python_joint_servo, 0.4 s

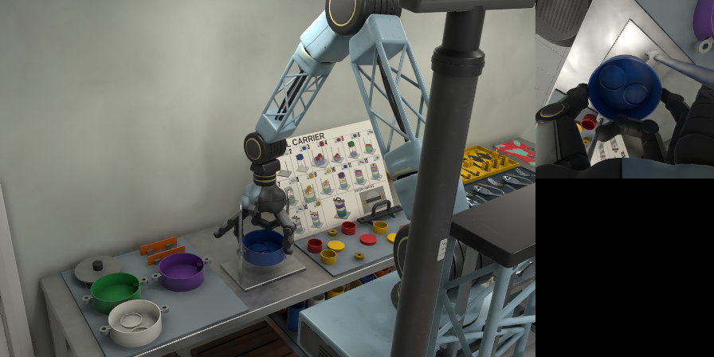R joints 11 37 13 116 -12 32 -23, 631 2 90, -5 2 -100, 83 55 -3, 114, tips 0 -70 177, 30 123 158, 0 67 177, -30 -26 119. Torso joints 554. Base. Camera -506 774 972, 74 -51 -45, -56 -83 2
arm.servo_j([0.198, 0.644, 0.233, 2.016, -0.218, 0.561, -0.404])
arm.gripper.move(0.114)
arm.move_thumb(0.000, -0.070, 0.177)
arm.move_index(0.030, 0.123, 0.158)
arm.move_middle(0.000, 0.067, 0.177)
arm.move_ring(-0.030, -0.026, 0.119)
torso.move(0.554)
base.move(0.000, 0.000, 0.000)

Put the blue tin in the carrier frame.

arm.servo_j([0.177, 0.705, 0.208, 2.015, -0.236, 0.495, -0.388])
arm.gripper.move(0.098)
arm.move_thumb(0.000, -0.062, 0.178)
arm.move_middle(0.000, 0.052, 0.178)
arm.move_ring(-0.030, -0.025, 0.120)
